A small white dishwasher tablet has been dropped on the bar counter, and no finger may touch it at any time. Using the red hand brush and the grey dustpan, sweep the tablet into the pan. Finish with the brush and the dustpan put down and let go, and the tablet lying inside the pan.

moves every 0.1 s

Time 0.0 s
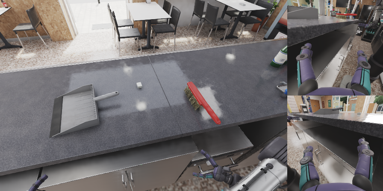C547 R559649295416507554554492584083t500450596i508549597m492549597e591592280 L415649272577507563564497423083t500550596i508451597m492451597e401616202

hold
R500497501500501500500t500501500i500499500m500499500 L501494500499500500500t500497501i500502501m500502501
R499493504500502501500t500501500i500500499m500500499 L503485501496500501500t500492503i500507502m500507502
R499487507500504502500t500502500i500498500m500498500 L507473503493500502500t500497500i500503500m500503500
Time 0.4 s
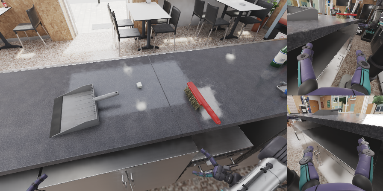C547 R558647296417506556555493583083t500451596i508548597m492548597e591590280 L416645272577510563564494423081t500546598i508454598m492454598e402615201

R499482511500506503500t500509503i500493502m500493502 L511462507490500502500t500493502i500505502m500505502
R499477515501508502500t500501500i500498500m500498500 L514457514488499503500t500483502i500512502m500512502
R499473518501510501500t500503500i500496500m500496500 L517458522487497504500t500501499i500500499m500500499
R501472520501511500500t500501498i500497499m500497499 L519463531487495504500t500502497i500499498m500499498
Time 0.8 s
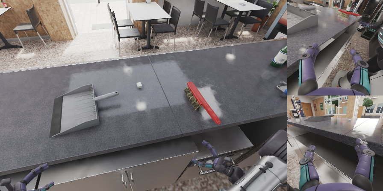C547 R558637303425504566566494575077t500455597i508544597m492544597e586582279 L422628280574525562566484427067t500538599i508460599m492460599e403611198

R503474521501512498500i500497499m500497499 L521470537486492504500t500505497i500497498m500497498
R504476520500512496500t500503499i500496499m500496499 L521477540487489504500t500500498i500501498m500501498
R504478519499511496500t500504500i500499500m500499500e472476498 L520483541488487503500t500496499i500503499m500503499
R505479518499511495500t500512501i500490501m500490501e469479500 L518488539490486503500t500495500i500503500m500503500
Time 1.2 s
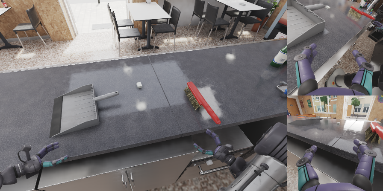C547 R560627312437508578577490563069t500459596i508540597m492540597e576571278 L431619297562542566578476442067t500539596i508460597m492460597e397609212

R506480518498511494500t500499500i500498500m500498500e466480501 L515491538491484504500t500496500i500505500m500505500
R507481518496511494500t500501500i500497500m500497500e463483502 L514494535492483504500i500505500m500505500
R508482518495510494500t500501500i500499500m500499500e460487504 L513496533493483505500t500498500e499508546
R508482518495509494500t500513500i500489500m500489500e462490502 L512498531494483505500i500505500m500505500
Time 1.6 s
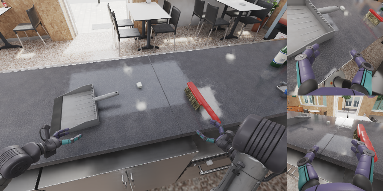C547 R563619320451518585585486551061t500463597i508535597m492535597e560564278 L437618312543553573590477464059t500536596i508465597m492465597e395614231

R509483518494509494500t500500499i500499500m500499500e464493501 L511498530495483506500t500498500i500505500m500505500
R510484519493509495500t500500499i500498500m500498500e467496501 L510500528495482506500t500497500i500505500m500505500
R510485519492509496500t500500499i500497500m500497500e472498500 L510500527495482506500t500497500i500505500m500505500
R510486519491508497500t500512500i500488499m500488499 L509501526496483506500t500497500i500505500m500505500
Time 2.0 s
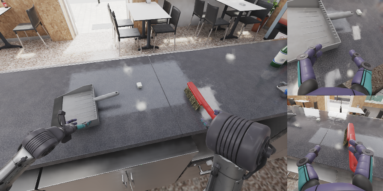C547 R568613328464530588590485542052t500466596i508530597m492530597e546562278 L441618324518562576598483490051t500533596i508471597m492471597e399614250

R511488519490508498500t500501500i500499500m500499500 L509501525497484507500t500497500
R511491519490508499500t500501500i500502500m500502500 L509501524497483508500t500497500i500503500m500503500
R510494519490508500500t500498500i500504500m500504500 L509501523497483508500t500496500
R510497518490507501500 L508501523497484508500
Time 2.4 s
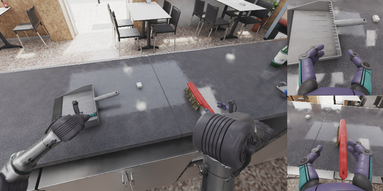C547 R572610336474544586594490533048t500469596i508529597m492529597e540563279 L444619334492566575599495515044t500529596i508474597m492474597e408610265

R509500516490506501500 L507501522497484508500t500496500
R509503515490507502500 L507501521497484508500t500493499i500507499m500507499
R508505514490507502500 L508501521497484508500t500499500i500501500m500501500
R507506511491506502500 L507500519497486508500t500499500
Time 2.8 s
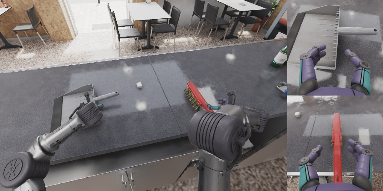C547 R576611342481556581597497525048t500470596i508529597m492529597e539565283 L447619343468567567592508537037t500525596i508477596m492477596e420606277

R506506508493504502500 L505500517498488508500t500502500e529497517
R503504504495503502500 L503500511499491505500i500498500m500498500
R501501502
R500499500
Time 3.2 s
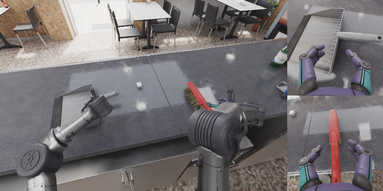C547 R577613344483560578598500522048t500470596i508529597m492529597e539567286 L448619347457566562588514546040t500526596i508475597m492475597e429605282

hold
hold
hold
R498508502 L498508502
R497517505 L496517505500500501500t500499500i500501500m500501500
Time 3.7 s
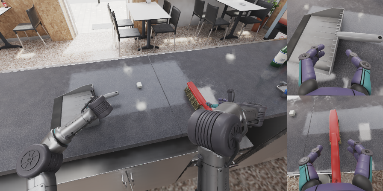C547 R577614345483560578598500522048t500470596i508529597m492529597e539567286 L447620348457566562588513546041t500526596i508475597m492475597e428605282

R497525508t500505500i500496500m500496500e501511513 L494525507t500495500i500504500m500504500
R497528509t500501500i500499500m500499500e502513516 L494528508t500499500i500501500m500501500
R497524508t500504500i500496500m500496500e502512513 L495525507500501500500t500496500i500504500m500504500
R498517506t500503500 L496518504i500502500m500502500
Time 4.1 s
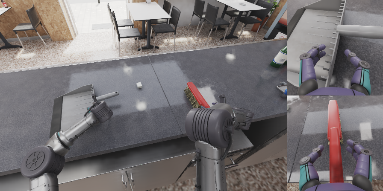C547 R576625348483560578598500522043t500472596i508527597m492527597e540572292 L445631351457565562588514546036t500524596i508477597m492477597e428611282

R499509503t500514497i500490498m500490498 L498510502t500485497i500511498m500511498
Rt500501500i500499500m500499500 Lt500499500i500501500m500501500
Rt500501500i500499500m500499500 Lt500498500i500502500m500502500
Rt500500501i500500501m500500501 Lt500489497i500510498m500510498
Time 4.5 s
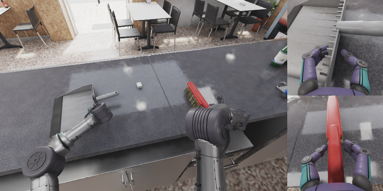C547 R575627349483560578598500522033t500478596i508523596m492523596e541573293 L445634351457565562588514546025t500518595i508481596m492481596e428612282

Rt500505500i500495500m500495500 Lt500500501i500501501m500501501
Lt500498501i500503501m500503501
Rt500505500i500495500m500495500 Lt500499502i500502501m500502501
Rt500505500i500495500m500495500 Li500505500m500505500
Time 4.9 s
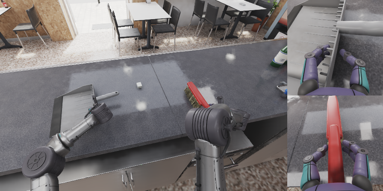C547 R575627349483560578598500522025t500482596i508518597m492518597e541573293 L445634351457565562588514546017t500514596i508486597m492486597e428612282

Rt500505500i500495500m500495500 Lt500495500i500505500m500505500
Rt500505500i500495500m500495500 Lt500495500i500505500m500505500
Rt500501500i500499500m500499500 Lt500495500i500505500m500505500
Rt500514494i500490496m500490496 Lt500495500i500505500m500505500
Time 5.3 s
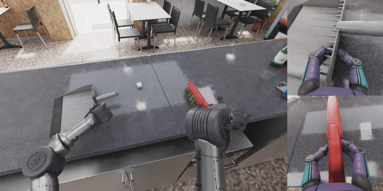C547 R575627349483560578598500522019t500485597i508516597m492515597e541573293 L445634351457565562588514546005t500508596i508491597m492491597e428612282

Rt500526484i500480491m500480491 Lt500495500i500505500m500505500
Rt500533475i500473485m500473485 Lt500495500i500505500m500505500
Lt500491496i500507497m500507497
Ri500473485m500473485 Lt500480485i500517490m500517490
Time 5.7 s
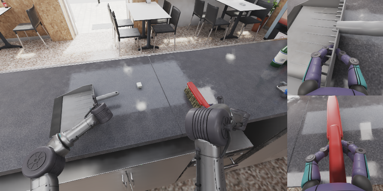C547 R575627349483560578598500522016t500488595i508515596m492515596e541573293 L445634351457565562588514546000t500505597i508494598m492494598e428612282

Rt500530477 Lt500472472i500525481m500525481
Lt500471471i500526480m500526480
L500499499t500472473i500526480
Lt500473474m500526480
R500499499
hold
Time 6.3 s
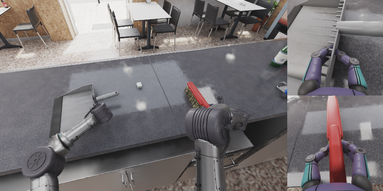C547 R575627349483560578598500522016t500488595i508515596m492515596e541573293 L445634351457565562588514546000t500503595i508495597m492495597e428612282

hold
R499497500502499500500 L500499497500505500500
R498496500503499500500 L500499495500511500500
R496495501504499501500 L500499494500515500500
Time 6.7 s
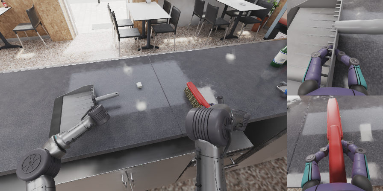C547 R575626349482558579597500522016t500488595i508515596m492515596e541573292 L445634350464565566592514536000t500503595i508495597m492496596e425612281

R495494502505499501500 L500499493500517500500
R495493503506498501500 L501499493500518500500e481505487
R494492503507498502500 L501499493500519500500t500473475i500528479m500525482
R492493504507498502500 L500499493500519500500
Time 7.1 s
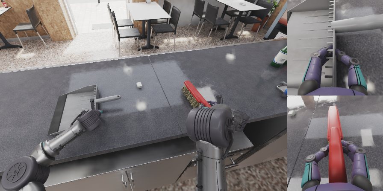C547 R572623351479550584597500525015t500488595i508515596m492514596e541572291 L445633347483565574598514510000t500503595i508494597m492496596e417613275

R490493506506497502500 L500499493500519500500
R487494508505497501500 L500499493500519500500
R485496509504497501500 L500499493500519500500
R483498509502497500500 L500500493500518500500
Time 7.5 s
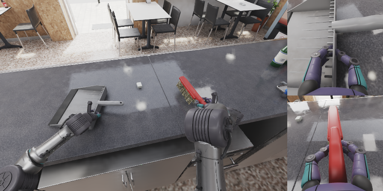C547 R566621355474545585596500529015t500488595i508515596m492514596e539572291 L446633345504565576597514483000t500503595i508494597m492496596e411614269

R483499510501497500500 L500500493500518500500
R482499510501497500500 L500500493500519500500
R483499510501497501500 L500499493500519500500e493504491
R483499510501497501500 L500499493500519500500
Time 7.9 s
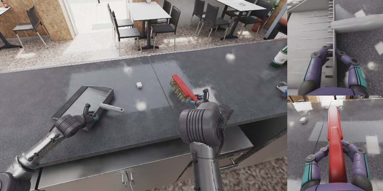C547 R559622359470545584594500533015t500488595i508515596m492514596e536573292 L446634342524565572589514457000t500503595i508494597m492497596e407615265

R483499510501497500500 L500500494500519500500
R482499510500497500500e490506502 L501500494500518500500
R483499510500497500500 L500499493500518501500
R483499510501497500500 L500499493500519501500
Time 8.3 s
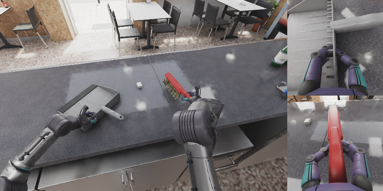C547 R551621364467545583593499538015t500488595i508515596m492514596e532575293 L446634339542565563575514435000t500503595i508494597m492497596e405615263

R483499511501497500500 L501499494500519500500i500528478m500523483
R483499511501497501500 L501499494500519500500
R483499510501496501500 L501499494500519500500
R483499510501497500500 L501500494500519501500
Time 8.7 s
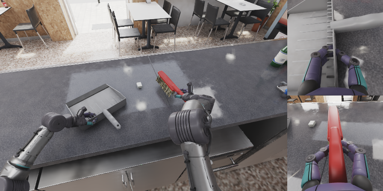C547 R543621369462545581591500542015t500488595i508515596m492514596e530577294 L447634337558565549554514417000t500504595i508495597m492497596e406617263

R483498510501497500500t500530478i500472484 L501499494500519501500
R482499510500497500500 L501499493500519500500
R483499510500497500500 L501500493500519500500e507504508
R483499510501497501500 L501500494501519500500e509504511
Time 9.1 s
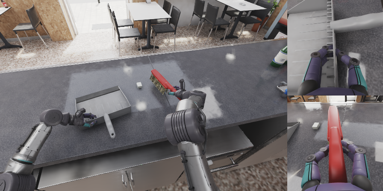C547 R536621373459545579589499546015t500488595i508514596m492514596e529579295 L447634334569565531529514405000t500504595i508494597m492497596e408618266

R483499510501497501500 L501500494500519500500e510501511
R484500510501497500500 L501500494500518500500e510498512
R485501509501497500500 L501500494500518500500e512500513
R486502508 L501500494500519500500e514498514
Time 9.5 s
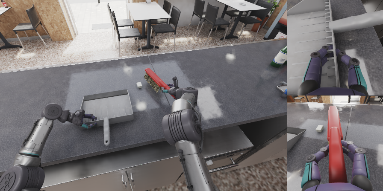C547 R529622377456545578587499550015t500488595i508514596m492514596e527582296 L448634331575565511503514401000t500504595i508494597m492497596e413618271

R488503506 L502500494500519501500i500529477m500522484
R491505505500499500500 L502500494500519501500
R493504504 L502500494500518500500m500521486
R496504503 L502500494500516500500
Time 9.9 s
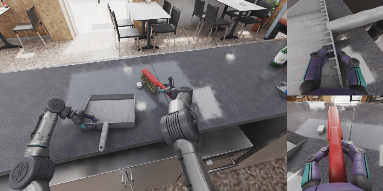C547 R525624380455546577586500551015t500488595i508514596m492514596e526585298 L448634329576565491477514404000t500504595i508494597m492498595e419615277

R497502502 L501500495500514500500
R498500500 L501500497500509500500
R499499499501499501500
L500500499
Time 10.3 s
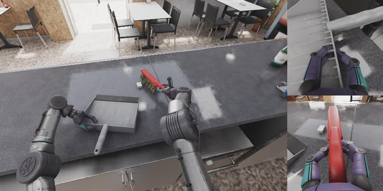C547 R524625380454545577586500551015t500488595i508514596m492514596e526586298 L449634328574565483467514407000t500504595i508494597m492498595e424614280

hold
L500500498
L502500494501504501500
R500499500 L504500489501508501500
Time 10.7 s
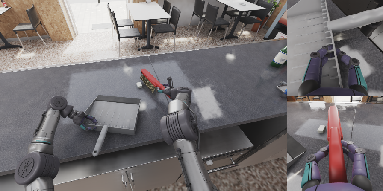C547 R524625380454545577586500551015t500488595i508514596m492514596e527586298 L449634326573566481464514408000t500504595i508494597m492498595e423614279

L506500484500512500500
L506500481500513500500
L506500482500512500500
L505500485500510500500e494498497
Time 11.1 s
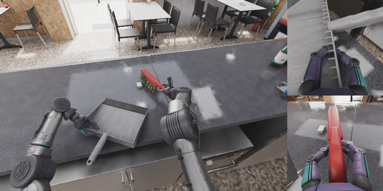C547 R524625380454545577586500551015t500488595i508514596m492514596e527586298 L451634319569565469449514415000t500504595i508494596m492498595e420615278

L503500491500507500500
Lt500471474m500520487
hold
hold
R492502495500494499500
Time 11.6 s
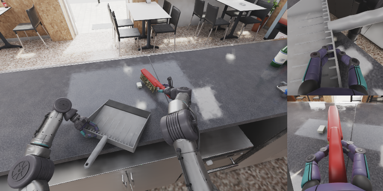C547 R524625380454545577586500551015t500488595i508514596m492514596e527586298 L452634318568565466445514417000t500504595i508494596m492498596e419614277

R484504491499487499500
R480502489499478499500e504506505
R480500489500471500500e511511510
R480500482501467501500
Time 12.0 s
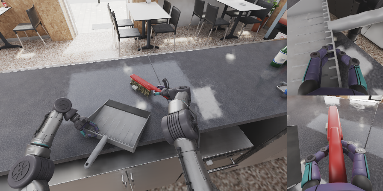C547 R516626376434547559567499575015t500488595i508514596m492514596e528588300 L452634318568565466445514417000t500504595i508494596m492498596e420614277

R478499473501468501500
R476498458500478500500
R476497446500490500500e480466473
R475496438500496501500e486456463
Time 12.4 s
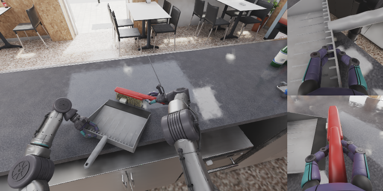C547 R506626359419547535539499592015t500488595i508515596m492514596e526582296 L452634318568565466445514417000t500504595i508494596m492498596e420614277

R475495435e497455459
R479496445e503464464
R485498460e506477475
R492499478500500500500e505488486
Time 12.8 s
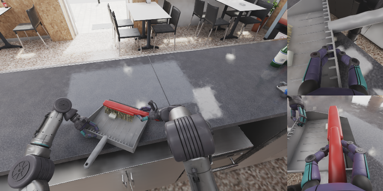C547 R497625337418547534538499592015t500488595i508514596m492514596e526567282 L452634318568565466445514417000t500504595i508494596m492498596e420614277

R497499491e503495495
hold
Rt500530479i500472483 Lt500471473i500529476m500519488
hold
hold
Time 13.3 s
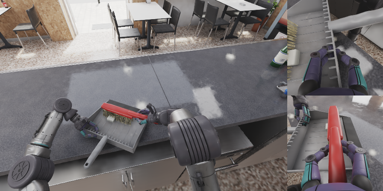C547 R496625334418547534538499593015t500487595i508514596m492514596e526566280 L452634318568565466445514417000t500504595i508494596m492498596e419615277

R502494505e508499502
R505489512e515498504
R509487522500499501500e516502510
R513490531
